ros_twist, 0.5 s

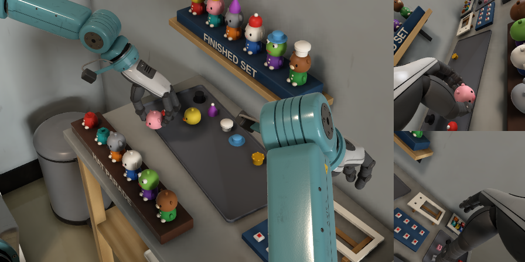R 570 -274 249, 0 0 -100, 100 0 0, 96, tips 15 -12 123, 21 106 124, 4 106 125. L 552 191 85, 1 0 -100, -68 73 0, 31, tips 15 -23 124, 24 -69 125, 6 -69 125. Base. Camera 120 -591 832, 43 61 -66, 82 -57 0

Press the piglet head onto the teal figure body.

right_twist: {linear: {x: 0.000, y: 0.000, z: 0.000}, angular: {x: 0.00, y: 0.00, z: 0.00}}
right_gripper: {position: 0.096}
right_thumb: {thumb_x: 0.000, thumb_y: 0.000, thumb_z: 0.000}
right_index: {index_x: 0.000, index_y: 0.000, index_z: 0.000}
right_middle: {middle_x: 0.000, middle_y: 0.000, middle_z: 0.000}
left_twist: {linear: {x: -0.163, y: 0.088, z: 0.044}, angular: {x: 0.01, y: 0.00, z: -0.05}}
left_gripper: {position: 0.016}
left_thumb: {thumb_x: 0.000, thumb_y: 0.000, thumb_z: 0.000}
left_index: {index_x: 0.000, index_y: 0.000, index_z: 0.000}
left_middle: {middle_x: 0.000, middle_y: 0.000, middle_z: 0.000}
cmd_vel: {linear: {x: 0.000, y: 0.000}, angular: {z: 0.000}}
